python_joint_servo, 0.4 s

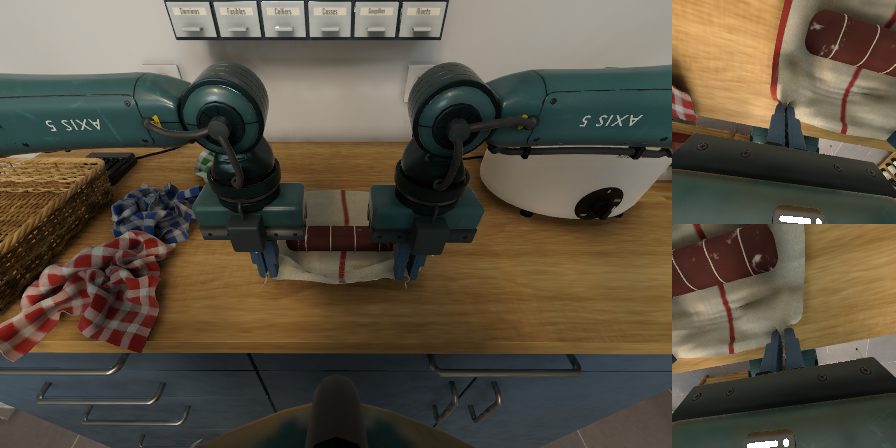R joints 108 35 -96 120 -75 87 -96, 354 -92 962, 1 0 -100, 0 -100 0, 6. L joints 105 34 -92 119 -76 90 -95, 358 91 962, 1 0 -100, 0 -100 0, 2. Torso joints 324. Base. Head 0 42. Camera 113 0 1259, 74 0 -67, 0 -100 0
right.servo_j([1.891, 0.607, -1.667, 2.098, -1.306, 1.511, -1.671])
right.gripper.move(0.006)
left.servo_j([1.831, 0.600, -1.607, 2.080, -1.335, 1.563, -1.664])
left.gripper.move(0.002)
torso.move(0.324)
base.move(0.000, 0.000, 0.000)
head.move(0.001, 0.733)

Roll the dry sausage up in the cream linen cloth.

right.servo_j([1.906, 0.582, -1.643, 1.958, -1.277, 1.566, -1.777])
left.servo_j([1.863, 0.574, -1.601, 1.941, -1.302, 1.601, -1.772])
left.gripper.move(0.000)
